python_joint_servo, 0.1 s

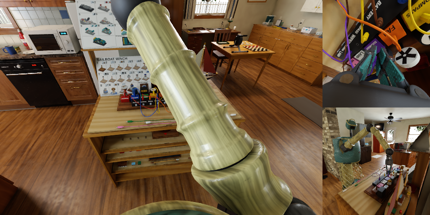R joints 128 -6 -32 88 17 -39 55, 823 -511 119, 5 -33 -94, 99 14 1, 11. Torso joints 621. Base. Head -29 39. Camera 125 -43 619, 67 -38 -64, -49 -87 0
arm.servo_j([2.239, -0.108, -0.565, 1.537, 0.293, -0.677, 0.953])
arm.gripper.move(0.011)
torso.move(0.621)
base.move(0.000, 0.000, 0.000)
head.move(-0.514, 0.689)

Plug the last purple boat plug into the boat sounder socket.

arm.servo_j([2.220, -0.104, -0.558, 1.541, 0.298, -0.653, 0.955])
arm.gripper.move(0.000)
